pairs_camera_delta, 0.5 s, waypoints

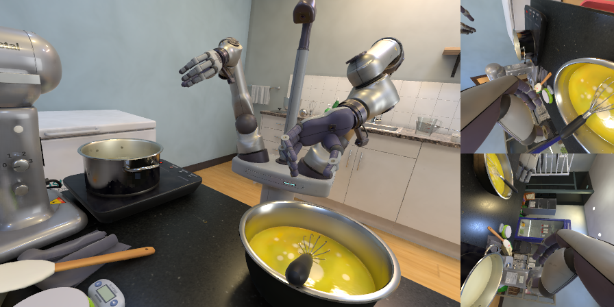R -130 -217 707, -81 56 -18, 31 14 -94, 39, tips 16 24 137, 25 79 138, 5 79 138, -14 80 134. L 154 30 447, -32 72 -62, 92 7 -40, 44, tips 16 -21 137, 25 -81 138, 6 -82 138, -15 -82 133. Camera 1171, 9 -95 -29

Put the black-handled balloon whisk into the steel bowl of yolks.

R: position x=+1 y=+0 z=+0 rotation rx=+0.7 ry=+0.2 rz=-0.3 grip=-1 thumb thumb_x=+1 thumb_y=+0 thumb_z=+0 index index_x=+0 index_y=+0 index_z=+0 middle middle_x=+0 middle_y=-1 middle_z=+0 ring ring_x=+0 ring_y=+0 ring_z=+0 | L: position x=+0 y=-2 z=+1 grip=+1 thumb thumb_x=+0 thumb_y=+0 thumb_z=+0 index index_x=+0 index_y=+0 index_z=+0 middle middle_x=+0 middle_y=+0 middle_z=+0 ring ring_x=+0 ring_y=-1 ring_z=+1
